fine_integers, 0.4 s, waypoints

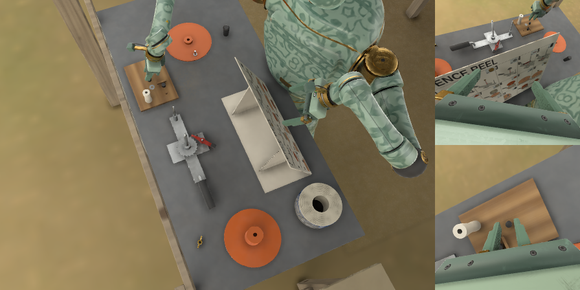R 524 -408 58, 28 -20 -94, -58 -82 0, 28. L 363 129 300, 32 -56 -77, -87 -50 0, 110. Base. Camera 897 310 1276, -27 -24 -93, -70 71 2
52412,-40823,5850,28524,-9095,5101,2815,36258,12934,29973,23129,-13296,8350,11000,0,0,0

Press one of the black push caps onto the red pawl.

52355,-40770,2788,28528,-9090,5100,2815,36267,12933,29968,23130,-13295,8349,11000,0,-1,2
